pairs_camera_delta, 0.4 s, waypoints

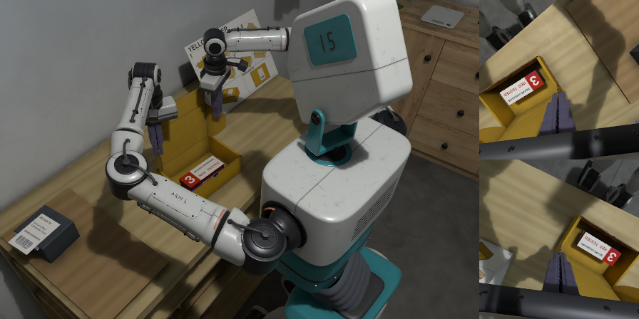R -72 -151 1333, -1 69 72, -36 67 -65, 2. L -242 -28 1207, -2 72 70, -91 27 -31, 2. Base. Camera 1025, 0 -71 -70

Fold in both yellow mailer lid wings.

R: position x=+0 y=+25 z=-11 rotation rx=+1.1 ry=+16.5 rz=+23.8 grip=-2 | L: position x=+26 y=+6 z=+8 rotation rx=+5.1 ry=-21.0 rz=-18.7 grip=-2
